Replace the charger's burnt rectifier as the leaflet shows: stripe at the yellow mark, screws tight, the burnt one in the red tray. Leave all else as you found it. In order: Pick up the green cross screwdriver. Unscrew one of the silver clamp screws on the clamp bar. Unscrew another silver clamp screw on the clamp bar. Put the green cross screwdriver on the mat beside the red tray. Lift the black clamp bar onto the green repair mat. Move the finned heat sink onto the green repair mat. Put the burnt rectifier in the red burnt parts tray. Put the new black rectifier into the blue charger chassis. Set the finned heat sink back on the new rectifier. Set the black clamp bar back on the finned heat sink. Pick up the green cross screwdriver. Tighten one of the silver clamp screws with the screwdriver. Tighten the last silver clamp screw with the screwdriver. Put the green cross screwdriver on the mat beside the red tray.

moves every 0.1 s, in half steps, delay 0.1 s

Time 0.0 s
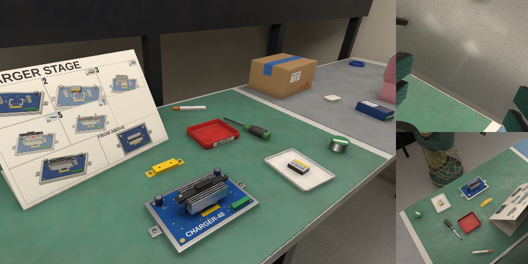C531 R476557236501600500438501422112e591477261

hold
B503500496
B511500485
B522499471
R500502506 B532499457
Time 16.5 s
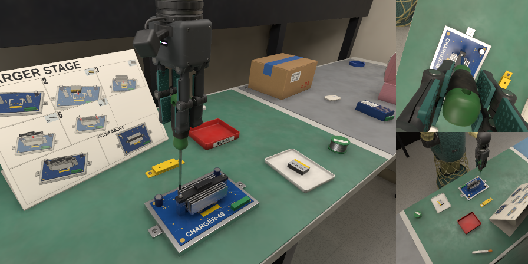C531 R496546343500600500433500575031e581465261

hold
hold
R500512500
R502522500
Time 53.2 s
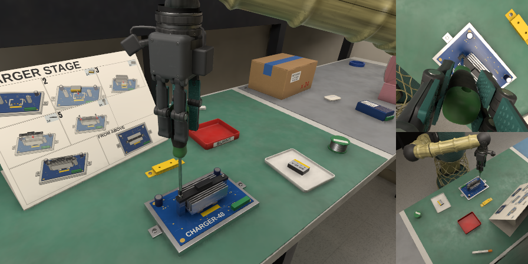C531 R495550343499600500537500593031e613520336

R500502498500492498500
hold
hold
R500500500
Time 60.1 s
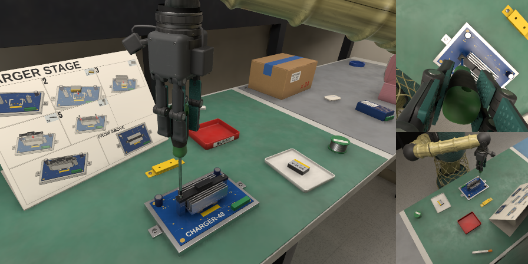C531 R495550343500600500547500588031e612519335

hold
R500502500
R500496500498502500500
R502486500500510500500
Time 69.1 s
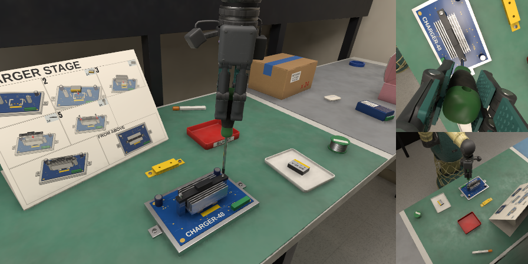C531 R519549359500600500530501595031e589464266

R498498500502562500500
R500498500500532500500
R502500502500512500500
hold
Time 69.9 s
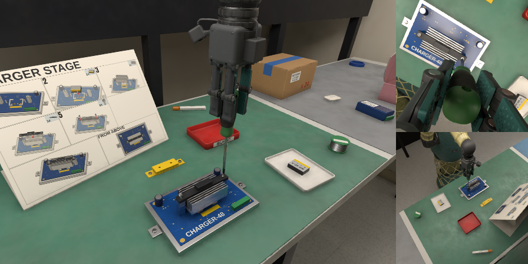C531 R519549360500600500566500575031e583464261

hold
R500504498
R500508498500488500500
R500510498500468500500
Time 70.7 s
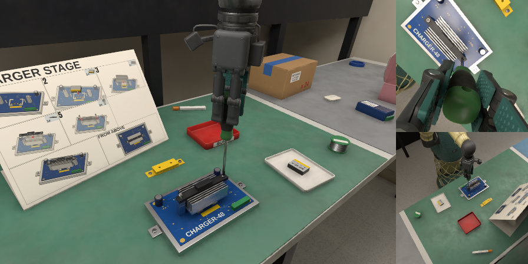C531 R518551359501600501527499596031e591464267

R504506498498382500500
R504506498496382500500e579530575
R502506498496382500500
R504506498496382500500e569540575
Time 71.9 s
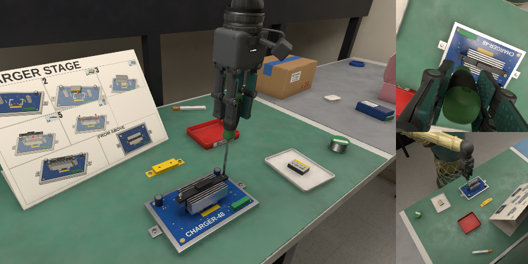C531 R520551359500600501440500420031e631490311

R500504504500388498500e515550547
R498504502500386498500
R498504504500388500500
R498504502500392500500e507546539
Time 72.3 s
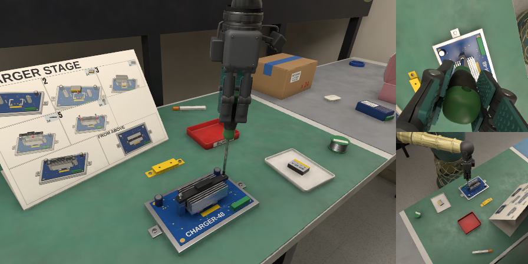C531 R520551360500600500510500401031e633497318

R496504502500392500500
R496504502500392500500e502544534
R496504500500394500500
R496504498500394500500e500540530
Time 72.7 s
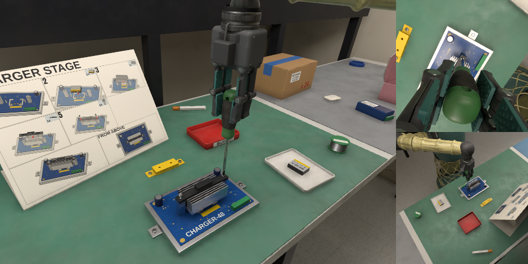C531 R520551361500600500585500448031e634508327

R496504498500394500500
R496504498500392500500e498538526
R498504498500394500500
R498504498498392500500e496538524
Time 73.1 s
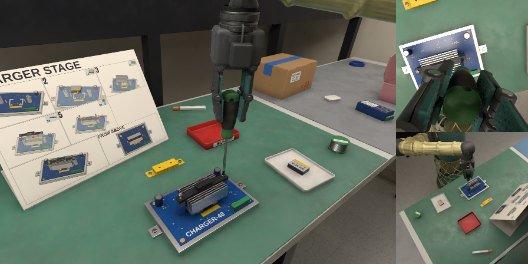C531 R519551360500600501596500526031e634515332

R498504496500392498500
R498504496500404498500e495534520
R500504496500432498500
R500504498498460500500
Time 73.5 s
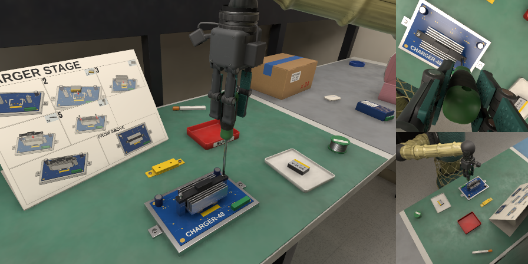C531 R518551360500600501559500581031e633521335

R500504500498484498500
R498504498500496498500
hold
hold
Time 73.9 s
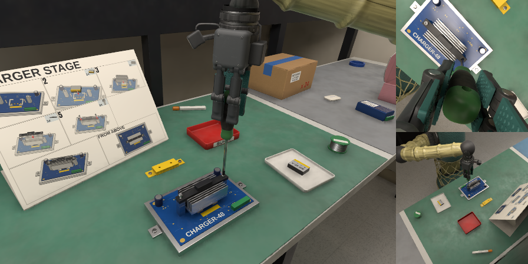C531 R518551359499600501543500591031e633522336

R500502500
R500498500498502498500
R498492500498508498500
R500486500500522498500
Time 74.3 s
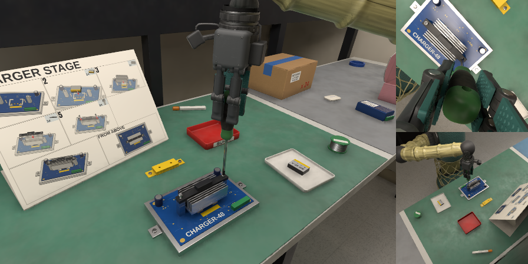C531 R518551360499600500544500590031e633522336

R500486500500554498500e499480490
R500492500500586500500e501476486
R500498502500602500500e505472482
R502498502500606500500
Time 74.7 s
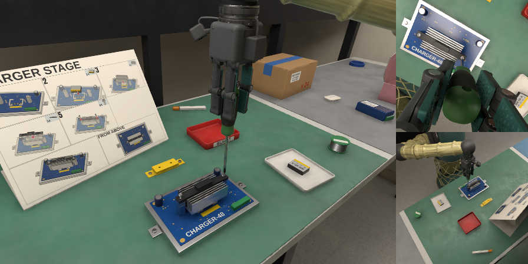C531 R519549360500600500580500560031e633517333

R502496502500606500500
R502498502500606502500e506466476
R504500500500606500500
R506500500500606500500e504466476
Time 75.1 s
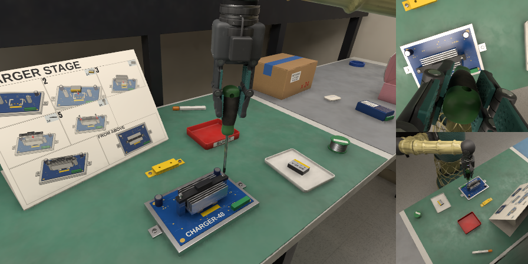C531 R519548361500600500600500493031e633511329

R504496498500608500500
R504498496500608500500e500464470
R502498496500606500500
R502498498500606500500e496462468
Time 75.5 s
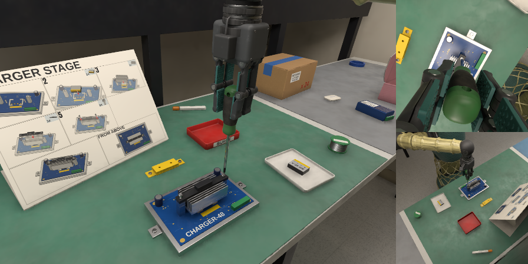C531 R520549361500600500563500422031e634503323

R502498496500608500500
R502500494500610500500e491456461
R500498494500612500500
R498498496500612500500e483456457
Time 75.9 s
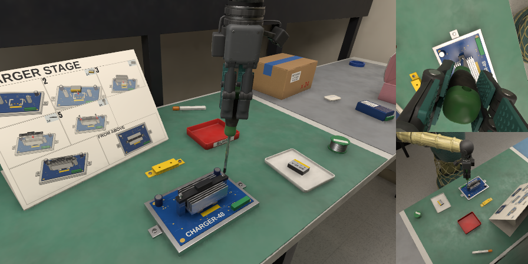C531 R521549360500600500486500401031e632494315

R498498496500612500500
R498498496500612500500e475454450
R496496494500612500500
R496498496500612500500e466456446
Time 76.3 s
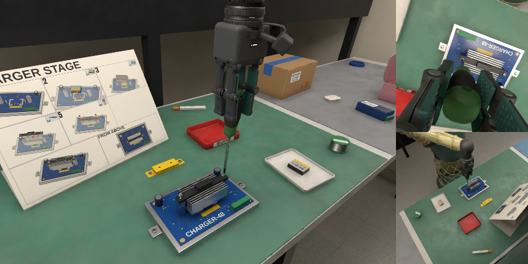C531 R521549359500600500411500455031e626481301

R496498496500612500500
R496498498500612500500e456460443
R494498498500612500500
R494500500500612500500e444464440
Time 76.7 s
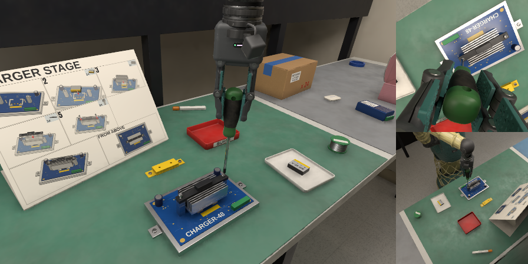C531 R520549358500600500404500528031e619474292

R494498502500612500500
R496498502500612500500e436472438
R496498502500612500500
R496500502500612500500e428482439
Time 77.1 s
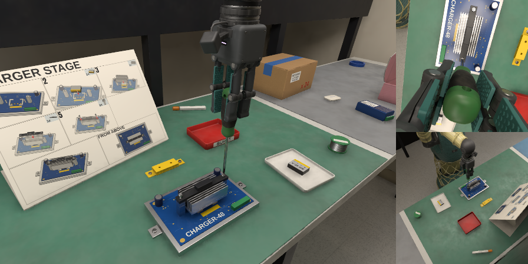C531 R519549359500600499468501595031e602466275

R498500504500610500500
R500500504502608498500e424492443
R500500502502590498500
R500498502500562500500
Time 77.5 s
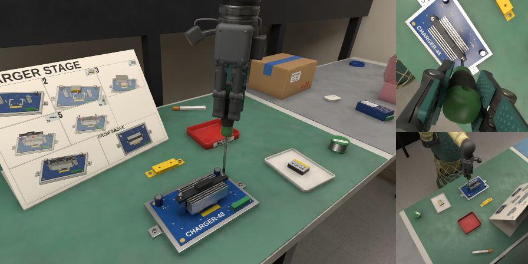C531 R519549359500600500548500588031e586464264

R500498502500534500500
hold
hold
R500500498500500500500
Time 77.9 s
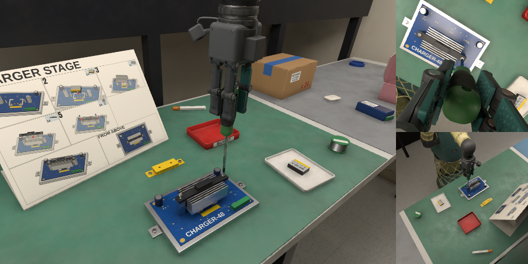C531 R519548360500600500566500575031e583464261

hold
hold
R500502500
R500506500
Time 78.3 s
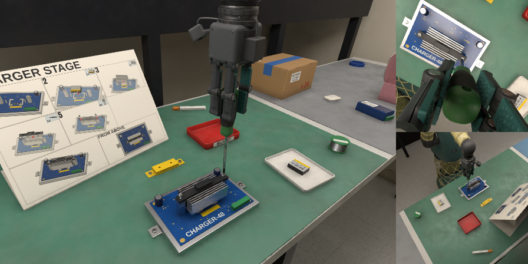C531 R519549360500600500566500575031e583464261

R500508500
R500508498500488500500
R500510498500468500500
R500508496500440500500e548500537
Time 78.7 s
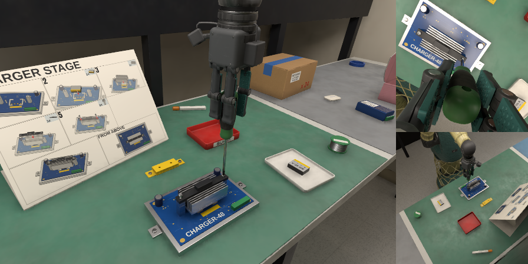C531 R519550359500600501557499582031e585464263

R500506496498408500500e571504555
R502506498498390500500
R502506498496384500500e586518570
R502506496498380500500
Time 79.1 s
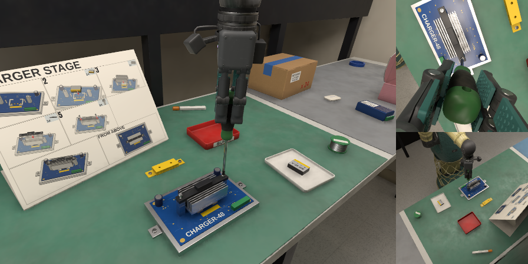C531 R519551359501600501483499599031e600466274

R504506496496382502500e581528574
R504506498496382502500
R504506498496382500500e571540575
R504506498498382500500
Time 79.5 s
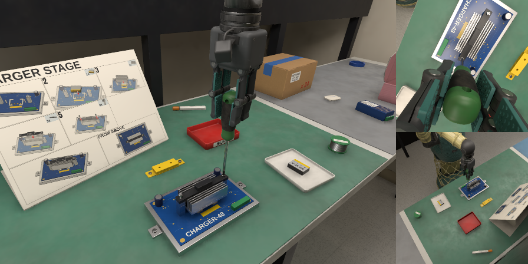C531 R519551358500600501419499558031e612470285

R506506500498382500500e559548572
R506506500496382500500
R506506502496382500500e544552567
R504506502498384498500
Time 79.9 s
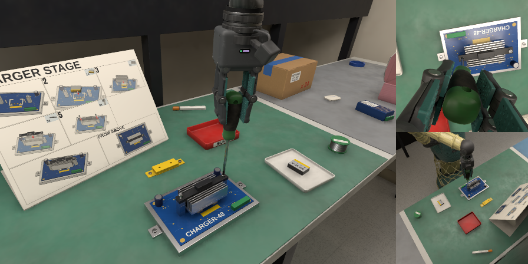C531 R520551359500600501407500463031e627482302

R504506504498386498500e528554558
R502506504498386498500
R502506506498388498500e521552553
R500506504500388500500
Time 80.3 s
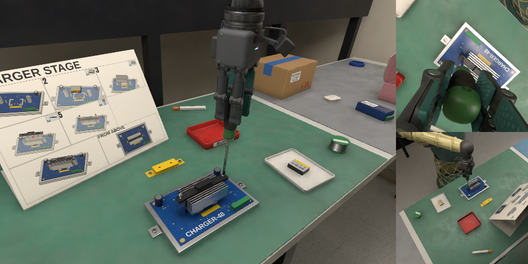C531 R521551360500600500468500405031e632492313

R500506504500388500500e513550545
R498506504500388500500
R496506504500390500500e505546538
R496506502500392500500
